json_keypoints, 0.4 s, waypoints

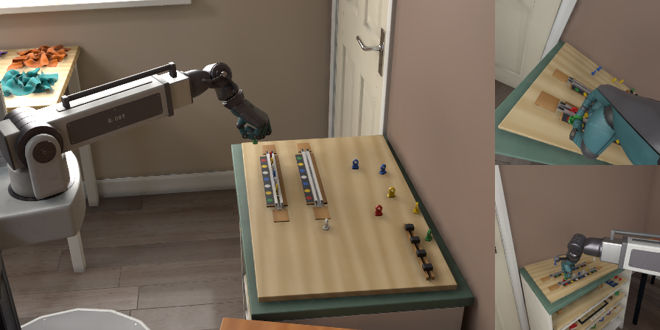R 645 128 860, -6 4 -100, 90 -44 -7, 0, tips 17 41 104, 20 54 103, 7 32 73, -8 28 66, -16 30 58. Base. Camera 150 -1560 1793, 23 84 -50, 96 -29 -3
{"arm": {"points": [652.3, 122.7, 979.8, 636.4, 132.1, 860.8, 654.3, 123.3, 859.4], "thumb": [16.8, 40.9, 103.7], "index": [19.8, 54.1, 102.8], "middle": [7.4, 31.7, 72.8], "ring": [-7.8, 27.9, 66.4], "little": [-16.3, 30.2, 57.5]}, "base": [0.0, 0.0, 0.000]}

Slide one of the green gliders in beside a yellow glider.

{"arm": {"points": [643.4, 17.4, 980.7, 627.1, 25.0, 861.7, 645.4, 17.1, 860.3], "thumb": [22.8, 68.5, 76.8], "index": [26.7, 28.8, 75.1], "middle": [7.2, 32.5, 70.3], "ring": [-7.8, 29.1, 63.5], "little": [-16.6, 31.1, 57.3]}}
